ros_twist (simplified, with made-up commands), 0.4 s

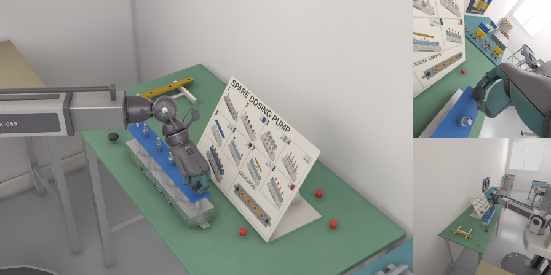R 617 -374 137, 1 0 -100, 15 -99 0, 24, tips 7 27 121, 25 65 123, 7 67 122, -8 28 64, -17 31 56. Base. Camera 86 -1389 1220, 38 68 -63, 87 -49 -1

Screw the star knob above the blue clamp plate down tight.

twist: {linear: {x: -0.002, y: 0.001, z: 0.002}, angular: {x: 0.00, y: 0.00, z: -0.92}}
gripper: {position: 0.005}
thumb: {thumb_x: 0.002, thumb_y: -0.003, thumb_z: 0.002}
index: {index_x: 0.000, index_y: 0.000, index_z: 0.000}
middle: {middle_x: 0.000, middle_y: 0.008, middle_z: 0.003}
ring: {ring_x: 0.000, ring_y: 0.000, ring_z: 0.000}
little: {little_x: 0.000, little_y: 0.000, little_z: 0.000}
cmd_vel: {linear: {x: -0.001, y: 0.000}, angular: {z: -0.001}}
